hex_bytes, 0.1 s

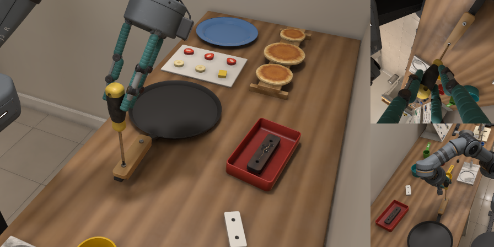R -113 430 569, -37 80 -46, 52 59 61, 39. Camera 647, 1 65 76, 100 -1 0

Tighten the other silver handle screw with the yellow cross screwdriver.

7F88078037FD845858C42
